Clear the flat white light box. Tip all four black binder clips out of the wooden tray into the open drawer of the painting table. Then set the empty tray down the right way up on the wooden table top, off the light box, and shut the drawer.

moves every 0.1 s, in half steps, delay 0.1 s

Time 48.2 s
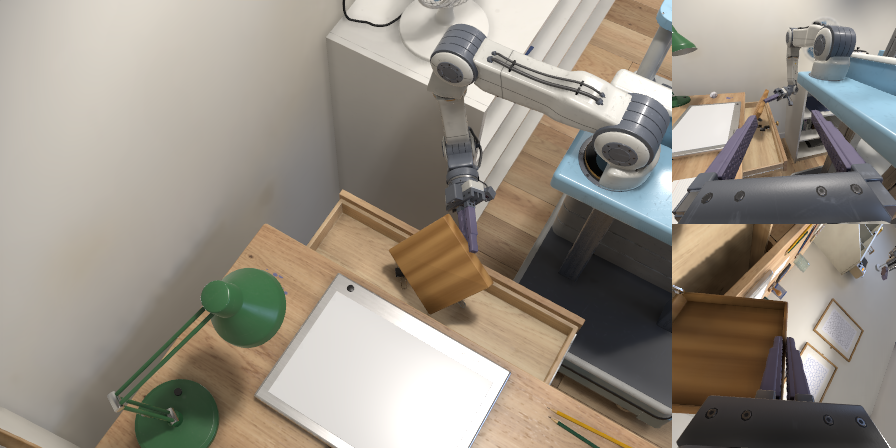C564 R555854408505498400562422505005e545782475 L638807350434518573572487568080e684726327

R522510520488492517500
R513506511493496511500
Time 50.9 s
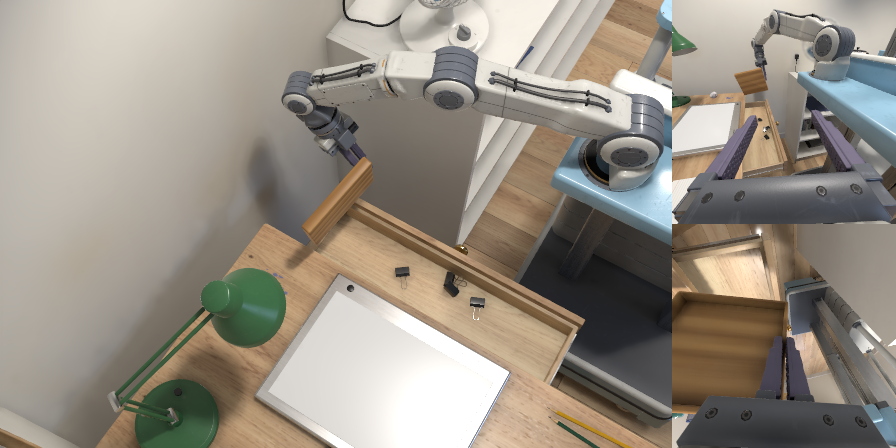C564 R497846452541591491566477572005e538763447 L638807350434518573572487568080e684726327

R402518473545478561500
R414524465545480561500
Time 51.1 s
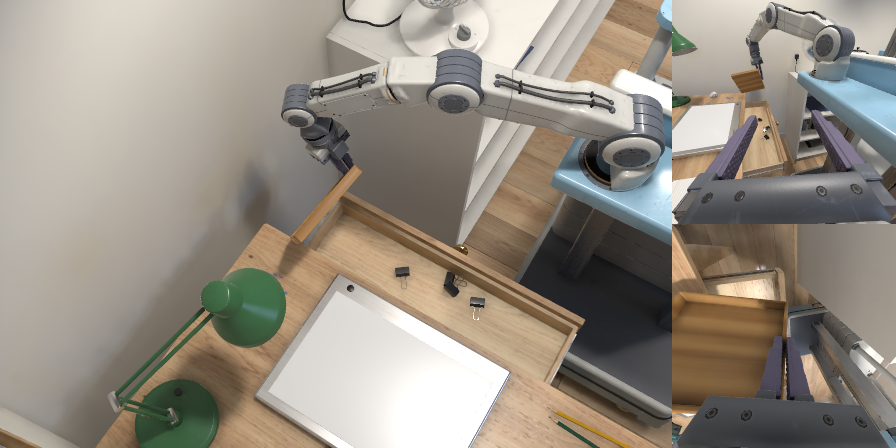C564 R489847450526596505565479573005e539757441 L638807350434518573572487568080e684726327

R423528460543482562500
R433532455541484562500
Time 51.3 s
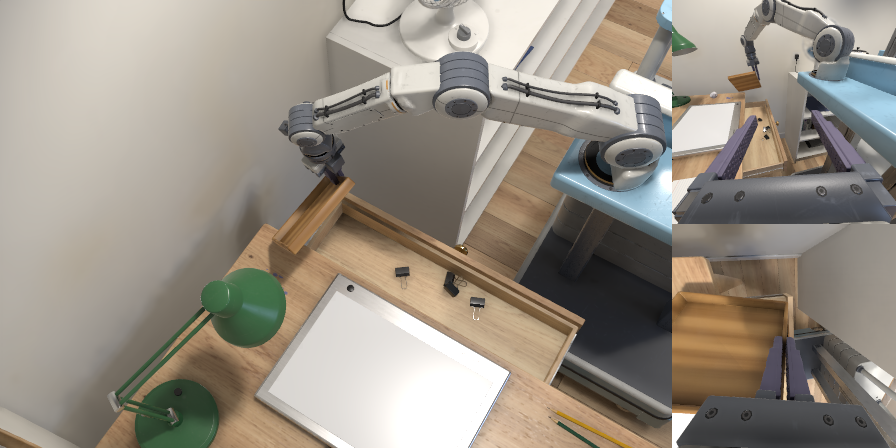C564 R482849448509598519565480574005e541753435 L638807350434518573572487568080e684726327

R440534452539484560500
R446536452534484557500
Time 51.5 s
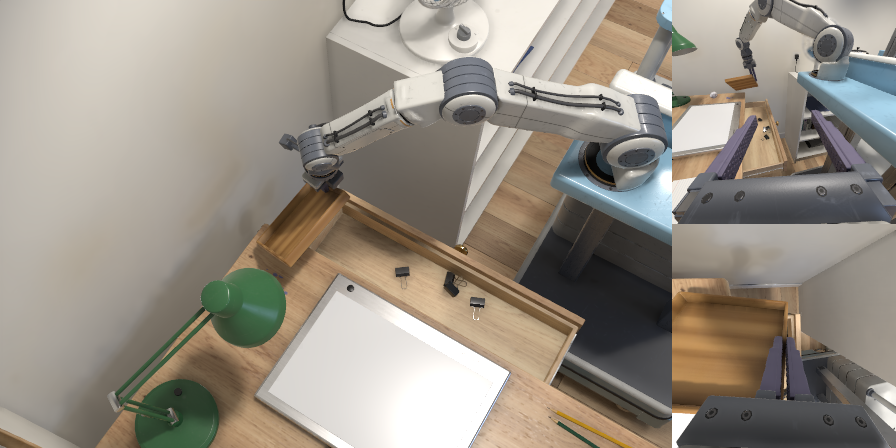C564 R477852445492595530565482574005e542750429 L638807350434518573572487568080e684726327

R450538451528484551500
R454540451523484546500
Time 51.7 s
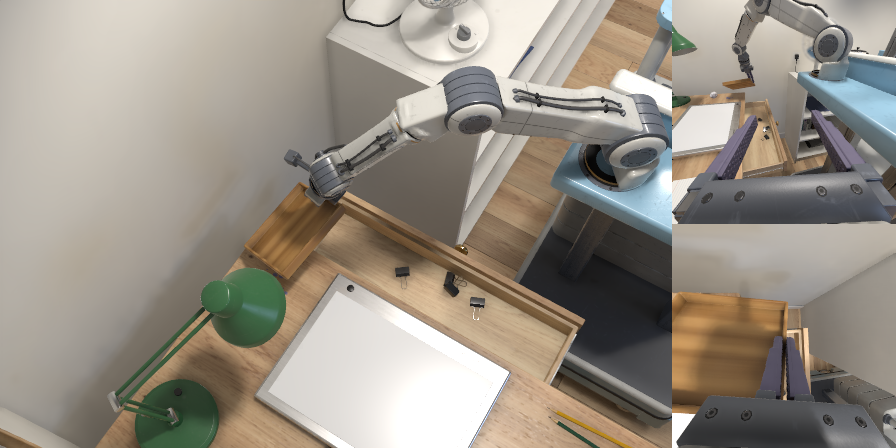C564 R473855441477590538564484575005e543750424 L638807350434518573572487568080e684726327

R458540452519486542500
R461540456517486540500
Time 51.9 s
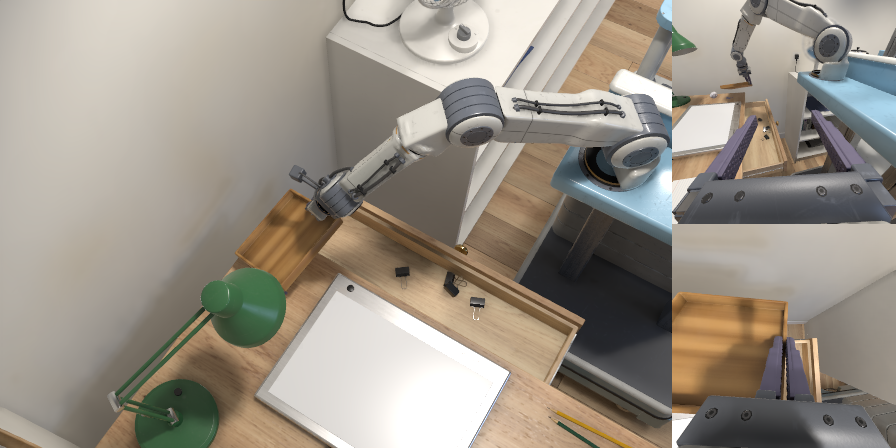C564 R469858437466584542563487577005e542753420 L638807350434518573572487568080e684726327

R463542458512486539500
R466542462510484539500
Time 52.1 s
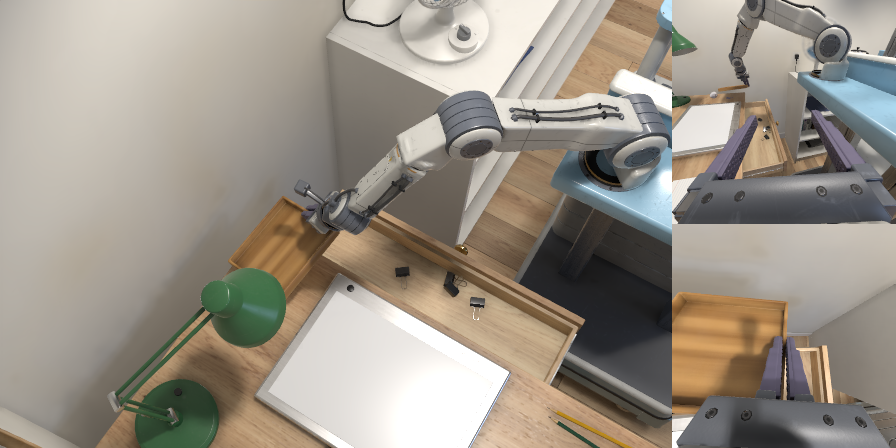C564 R467862434456578544561490578005e541756417 L638807350434518573572487568080e685726327

R470542461508484539500
R474546467506484538500
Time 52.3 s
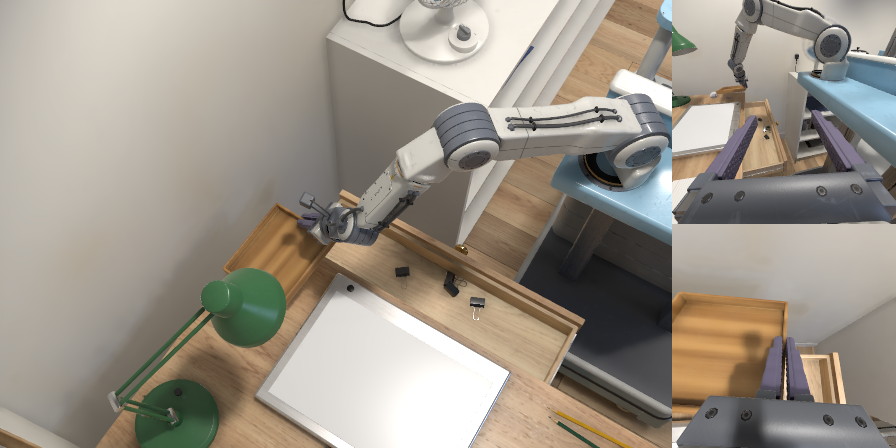C564 R464865431446572544559494581005e541760414 L638807350434518573572487568080e685726327

R479550470506486532500
R486554479502490522500
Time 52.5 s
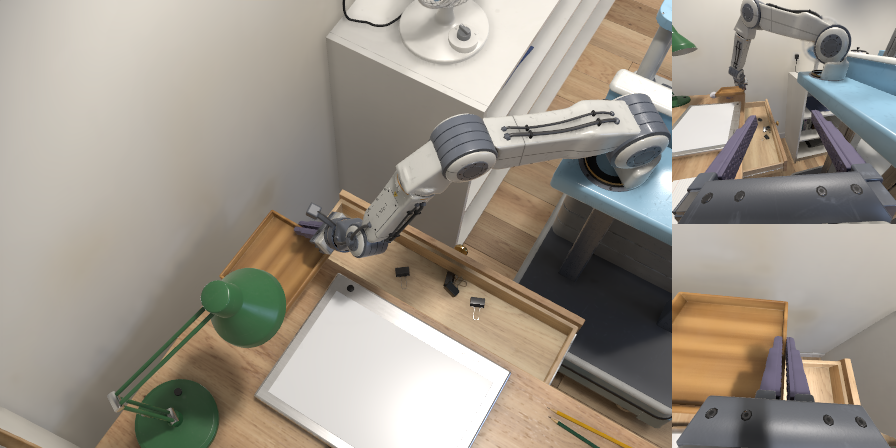C564 R462869429438565543556498583005e540765412 L638807350434518573572487568080e685726327

R490556485
R495550492
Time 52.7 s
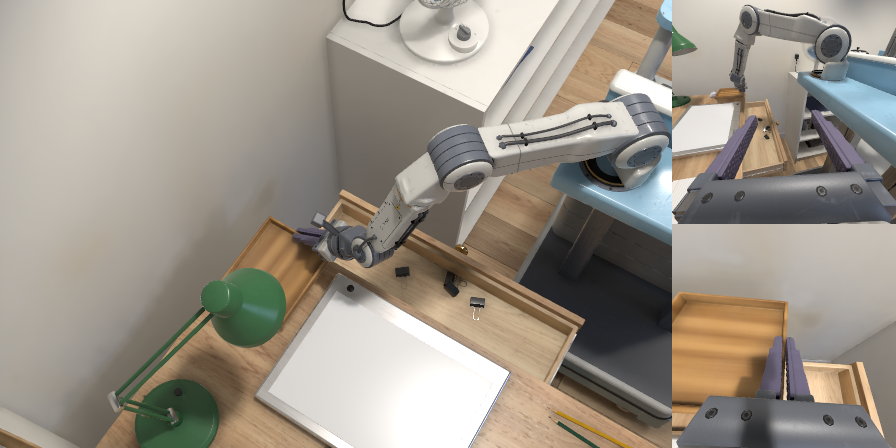C564 R461874427434562542554500584005e539770411 L638807350434518573572487568080e684726327

R500544498
R500530500
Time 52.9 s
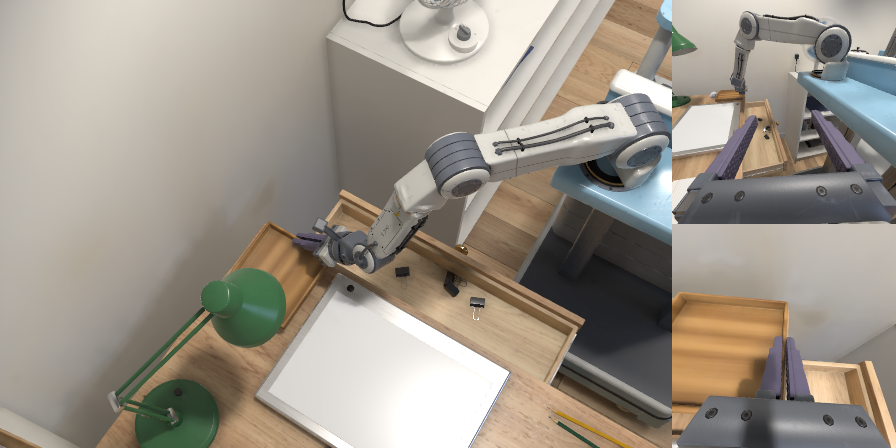C564 R461877427434562542554500584005e538774411 L638807350434518573572487568080e684726327

R500520500500500502500
hold
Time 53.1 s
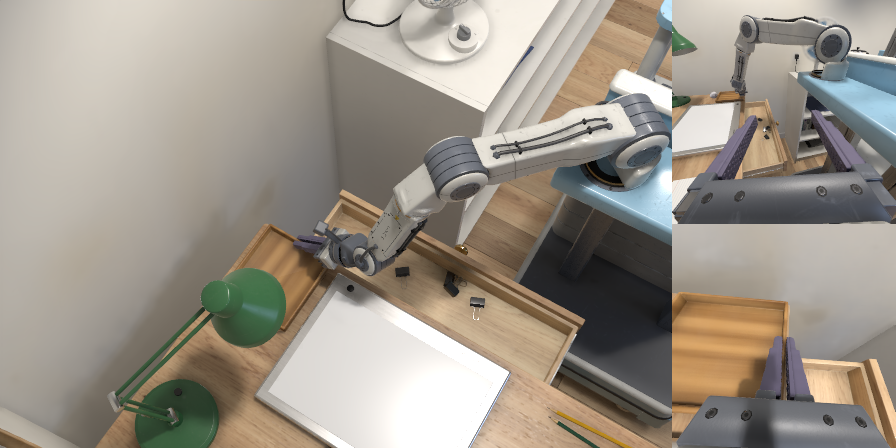C564 R461880427433562542554500584005e538776411 L638807350434518573572487568080e684726327

hold
hold
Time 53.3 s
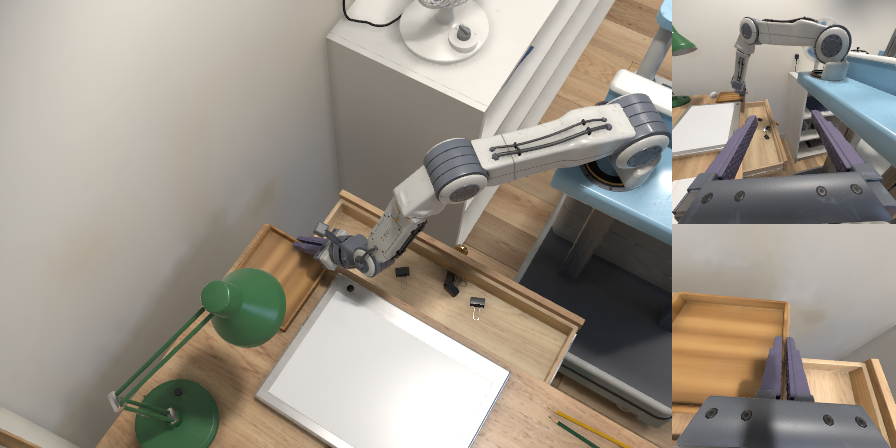C564 R461880427433561542554500584005e538777410 L638807350434518573572487568080e684726327

hold
R500500500500500500513
hold
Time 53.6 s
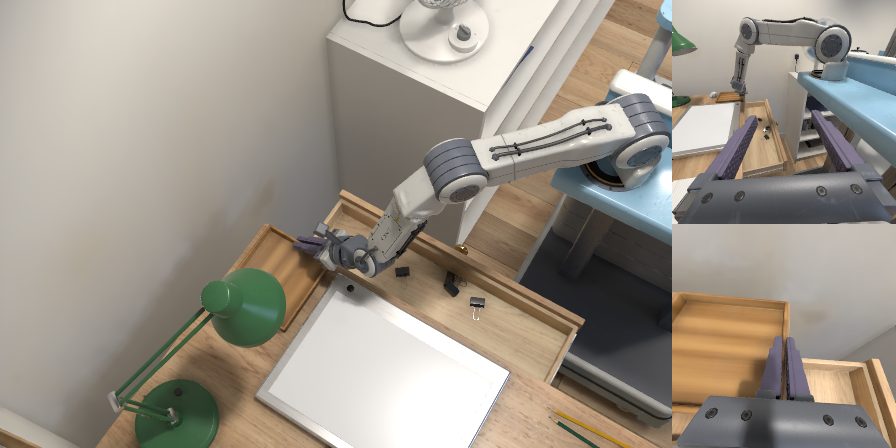C564 R461880427433561542554500584005e538777410 L638807350434518573572487568080e684726327

hold
hold
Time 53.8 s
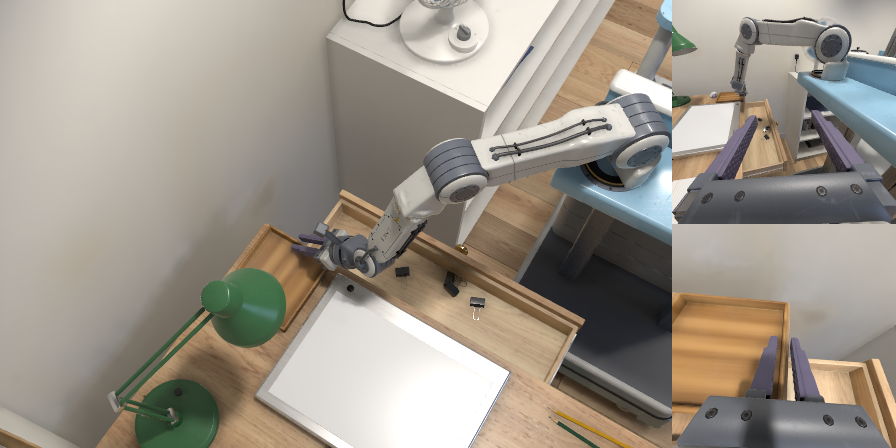C564 R461880427433561542554500584018e538777410 L638807350434518573572487568080e684726327

R502496500
R506486497
R510468499500498498500
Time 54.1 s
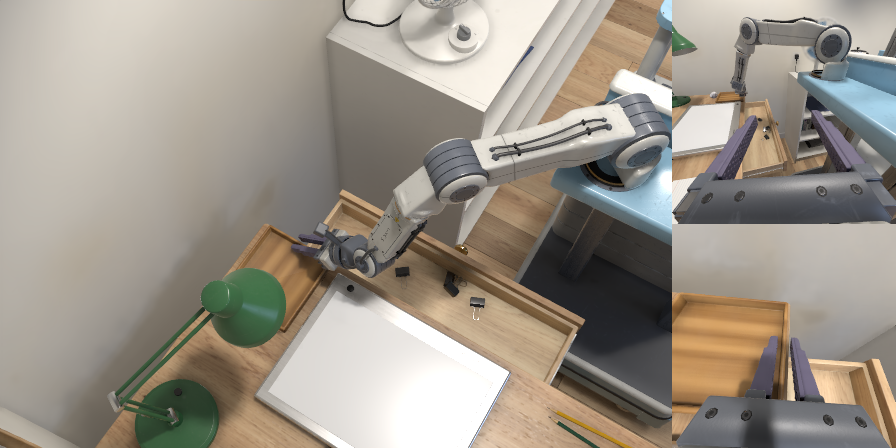C564 R461880427433561542554500584018e538776410 L638807350434518573572487568080e684726327

R516448500499496494500
R524436513498488484500
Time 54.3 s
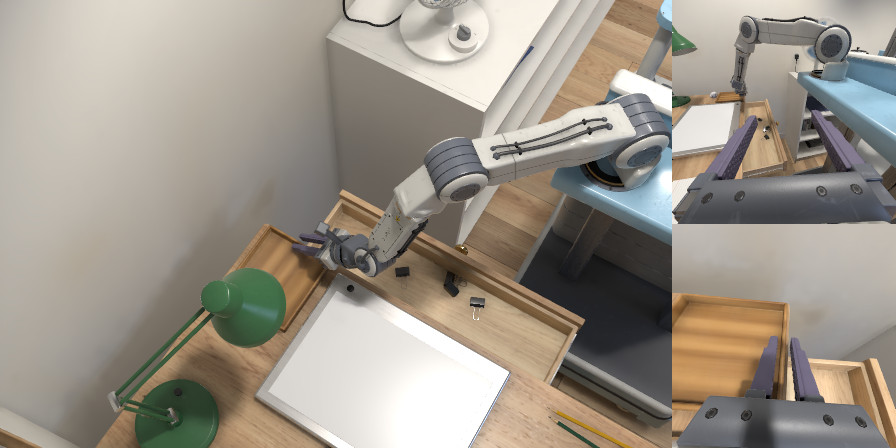C564 R462877427433561542553500585018e539772411 L638807350434518573572487568080e684726327

R532438533499480472500
R542452554500470460500
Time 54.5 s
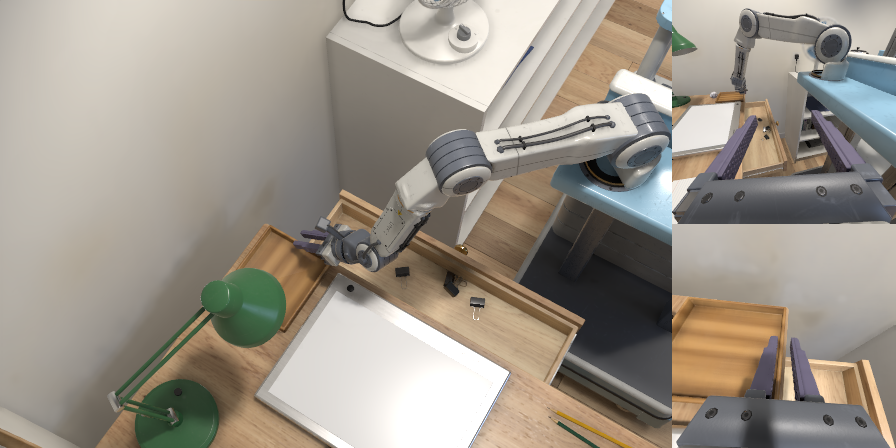C564 R464872428434564540551498586018e540765413 L638807350434518573572487568080e684726327

R550474569499462452500
R561496578496456448494
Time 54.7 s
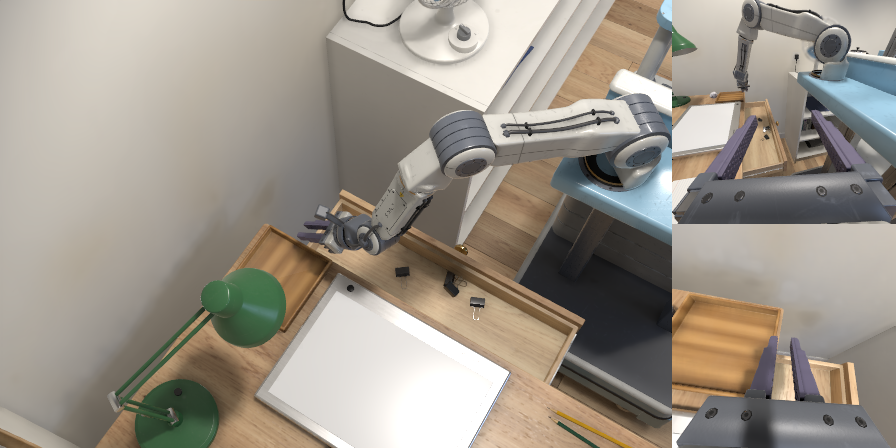C564 R467868432439571534543493590018e541757419 L638807350434518573572487568080e684726327

R571514581494452448500
R581526582493448451495
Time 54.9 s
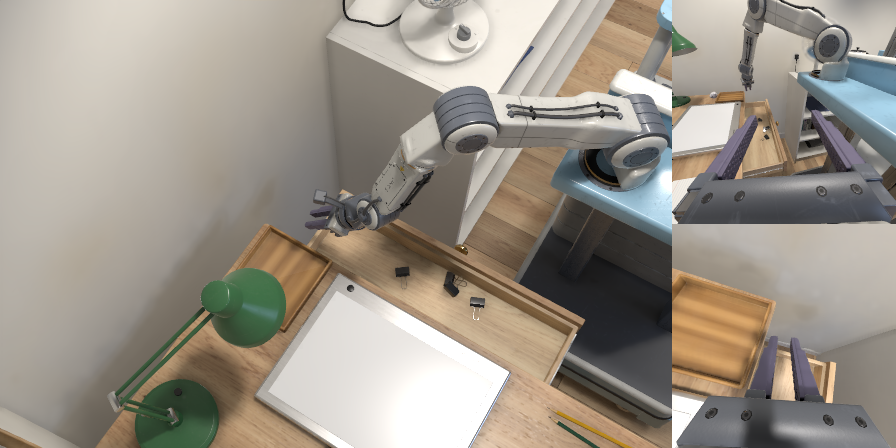C564 R472868438446580527530489595012e541752427 L638807350434518573572487568080e684726327

R591536580491446455500
R586536569490452463500
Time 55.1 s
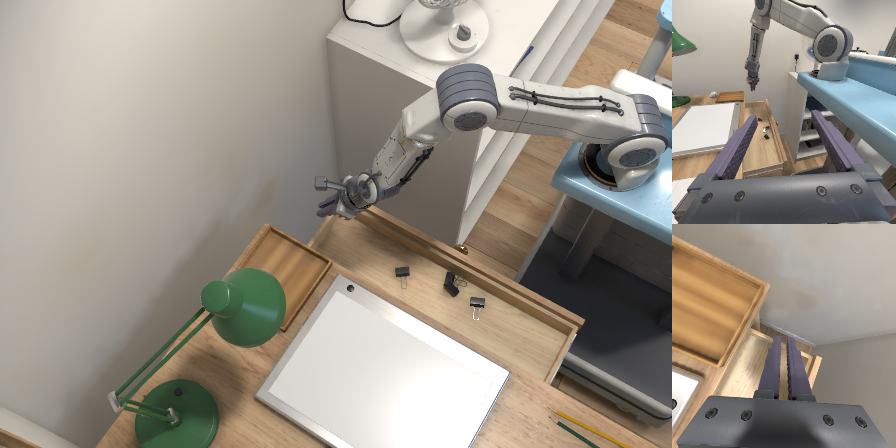C564 R478870445454587518515487598007e542750436 L638807350434518573572487568080e685726327

R570528551493464473500
R552520532494476481500
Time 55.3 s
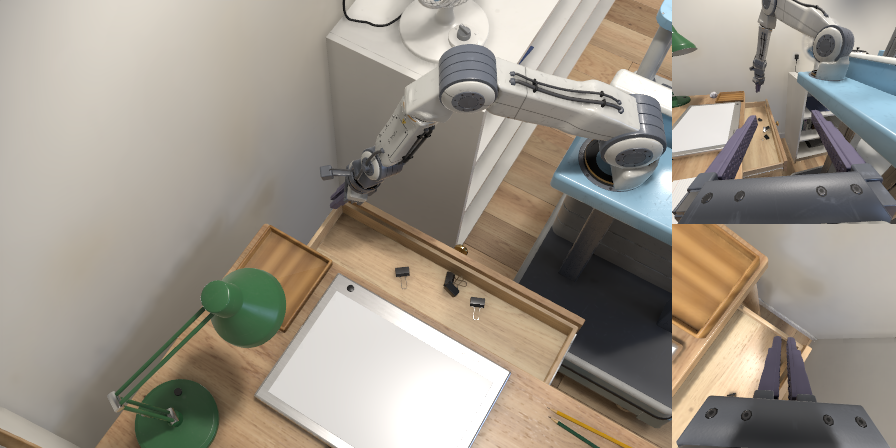C564 R485873450462592510500489599007e543749442 L638807350434518573572487568080e685726327

R541516522496482486500
R532514519497486490503
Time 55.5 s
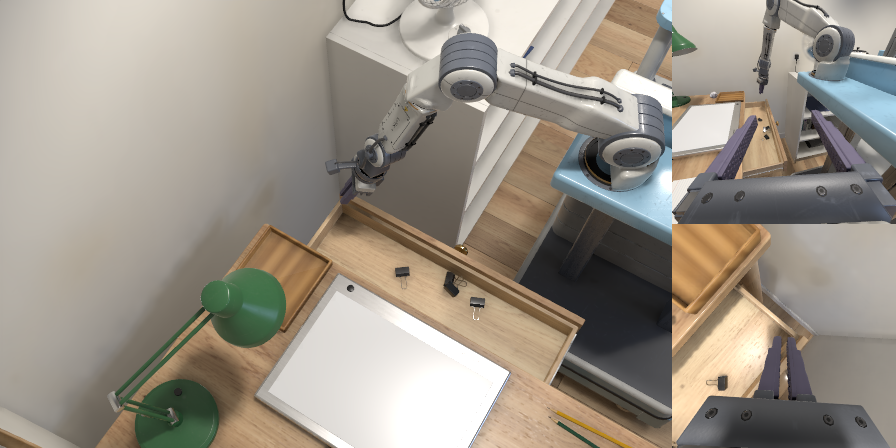C564 R489875453466594506493491599007e543749445 L638807350434518573572487568080e684726327

R530514517497486492503
R528512515495486494496
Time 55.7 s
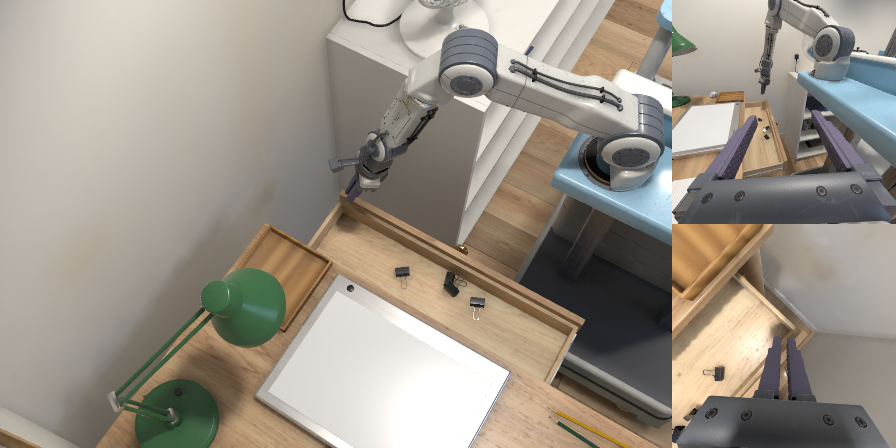C564 R491876454468595504489492599010e543750447 L638807350434518573572487568080e684726327

R528512515495486494500
R530512515495486494500
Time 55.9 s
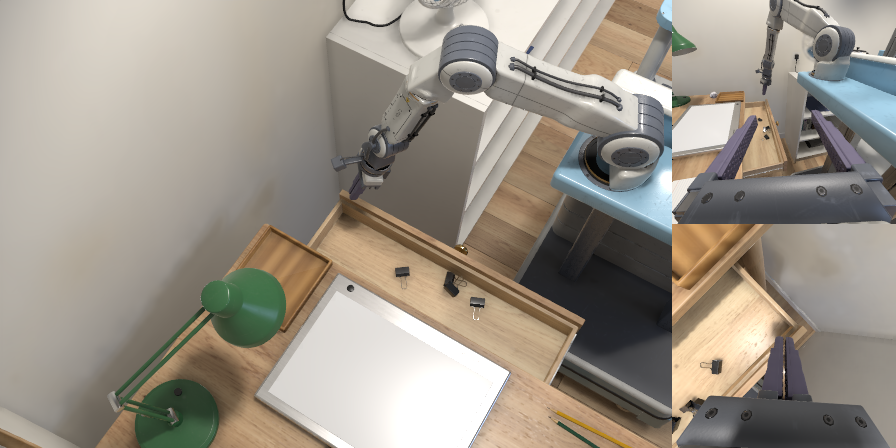C564 R493877455470595502485493599002e544750449 L638807350434518573572487568080e684726327

R548520519493478493495
R580536527489464487500
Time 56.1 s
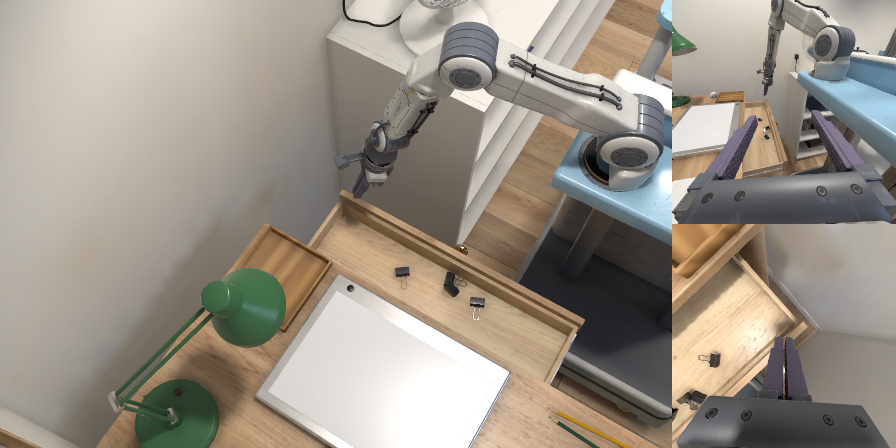C564 R496878457472596500481495598000e544750451 L638807350434518573572487568080e684726327

R608552528482450484500
R625566518478440482500
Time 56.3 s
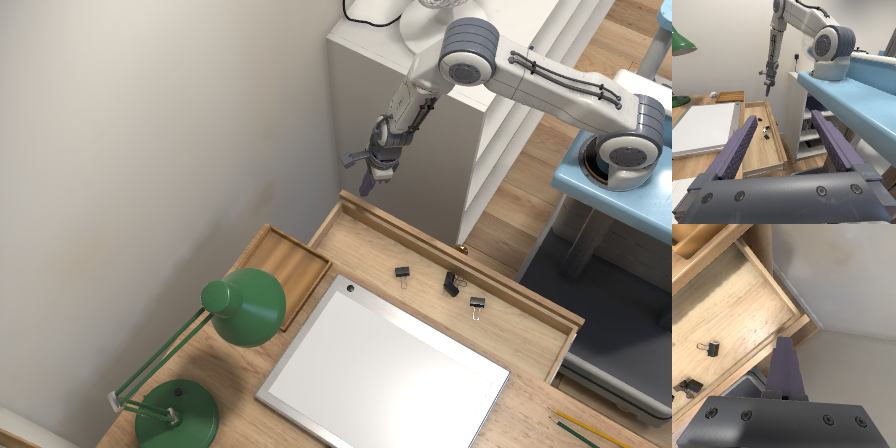C564 R502881459476597494472499596000e545752457 L638807350434518573572487568080e684726327

R631576498474436485500
R630582478471436489500
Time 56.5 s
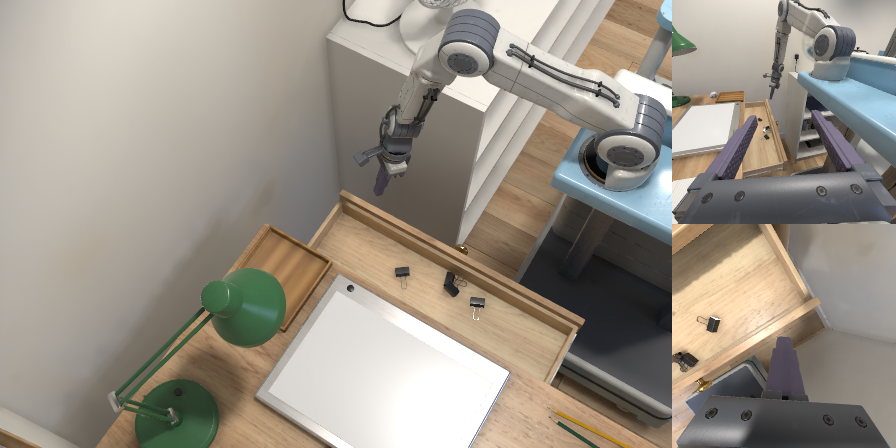C564 R512886460482597485456506590000e545756463 L638807350434518573572487568080e684726327

R626584458467436496500
R620580438464438500500
